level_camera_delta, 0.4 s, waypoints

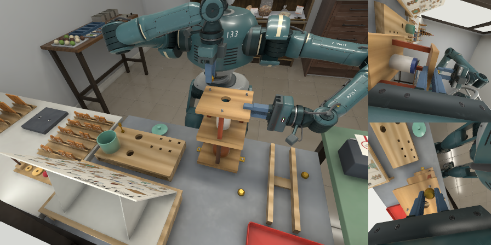R 65 339 572, 0 100 0, 41 0 91, 25. L 172 400 463, -94 0 33, 0 -100 0, 12. Base. Camera 1418, -5 69 72, 100 7 0

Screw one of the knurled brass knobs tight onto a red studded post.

R500515500500500500490 L500500500500500500488 B500500500
